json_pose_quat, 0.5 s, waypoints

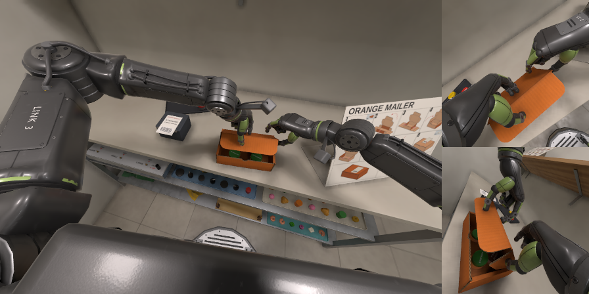R 470 -133 1000, 25 32 -91, 54 74 40, 29, tips 15 16 124, 15 77 125, 6 43 74, -10 40 67, -21 39 60. L 442 -27 1015, -16 -17 -97, -96 27 11, 46, tips 15 -16 124, 24 -77 125, 6 -78 125, -10 -40 66, -21 -39 59. Base. Head 8 54. Camera 96 8 1411, 59 8 -81, 14 -99 0
{"right": {"position": [0.470, -0.133, 1.000], "rotation": [0.069, 0.304, 0.930, 0.195], "gripper": 0.029, "thumb": [0.015, 0.016, 0.124], "index": [0.015, 0.077, 0.125], "middle": [0.006, 0.043, 0.074], "ring": [-0.010, 0.040, 0.067], "little": [-0.021, 0.039, 0.060]}, "left": {"position": [0.442, -0.027, 1.015], "rotation": [0.118, 0.605, -0.787, 0.018], "gripper": 0.046, "thumb": [0.015, -0.016, 0.124], "index": [0.024, -0.077, 0.125], "middle": [0.006, -0.078, 0.125], "ring": [-0.010, -0.040, 0.066], "little": [-0.021, -0.039, 0.059]}, "base": [0.000, 0.000, 0.000], "head": [0.141, 0.935]}

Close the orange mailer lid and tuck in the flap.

{"right": {"position": [0.524, -0.116, 1.039], "rotation": [0.020, 0.241, 0.968, 0.065], "gripper": 0.028, "thumb": [0.015, 0.017, 0.124], "middle": [0.006, 0.043, 0.075], "ring": [-0.010, 0.040, 0.066], "little": [-0.021, 0.039, 0.059]}, "left": {"position": [0.442, -0.026, 1.014], "rotation": [0.118, 0.606, -0.786, 0.016], "gripper": 0.042, "thumb": [0.014, -0.019, 0.124], "middle": [0.006, -0.075, 0.125], "little": [-0.021, -0.039, 0.060]}}
